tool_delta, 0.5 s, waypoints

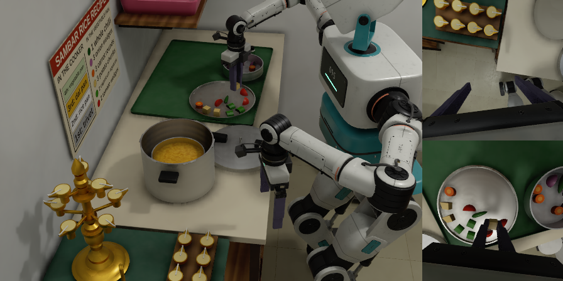R 69 1130 1772, 0 100 0, 63 0 78, 23. L 135 1032 1015, 0 100 0, -16 0 99, 128. Base. Camera 1190, -2 62 78, 100 3 0

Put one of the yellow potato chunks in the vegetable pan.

R586661488500500539498 L500500500 B500500500
